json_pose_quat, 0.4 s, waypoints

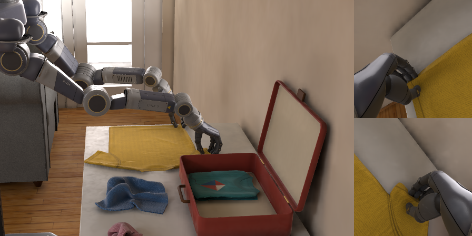R 733 -90 15, 0 0 -100, 92 40 0, 18, tips 16 35 122, 21 66 124, 4 68 124, -12 67 122, -28 70 109. L 663 186 15, 0 0 -100, -100 -2 0, 18, tips 16 -33 122, 21 -64 124, 4 -68 124, -13 -64 122, -28 -66 109. Base. Camera 420 -1970 858, 10 93 -35, 99 -10 2
{"right": {"position": [0.733, -0.090, 0.015], "rotation": [0.001, -0.550, -0.835, 0.000], "gripper": 0.018, "thumb": [0.016, 0.035, 0.122], "index": [0.021, 0.066, 0.124], "middle": [0.004, 0.068, 0.124], "ring": [-0.012, 0.067, 0.122], "little": [-0.028, 0.070, 0.109]}, "left": {"position": [0.663, 0.186, 0.015], "rotation": [0.002, 0.716, -0.698, 0.000], "gripper": 0.018, "thumb": [0.016, -0.033, 0.122], "index": [0.021, -0.064, 0.124], "middle": [0.004, -0.068, 0.124], "ring": [-0.013, -0.064, 0.122], "little": [-0.028, -0.066, 0.109]}, "base": [0.000, 0.000, 0.000]}

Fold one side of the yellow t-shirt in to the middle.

{"right": {"position": [0.729, -0.092, 0.012], "rotation": [0.002, -0.550, -0.835, 0.001], "gripper": 0.000, "thumb": [0.018, 0.055, 0.114], "index": [0.021, 0.052, 0.120], "middle": [0.004, 0.058, 0.122], "ring": [-0.012, 0.062, 0.122], "little": [-0.027, 0.064, 0.109]}, "left": {"position": [0.659, 0.186, 0.012], "rotation": [0.003, 0.716, -0.698, -0.001], "gripper": 0.000, "thumb": [0.019, -0.057, 0.113], "index": [0.020, -0.049, 0.119], "middle": [0.004, -0.058, 0.122], "ring": [-0.013, -0.060, 0.122], "little": [-0.028, -0.062, 0.109]}}
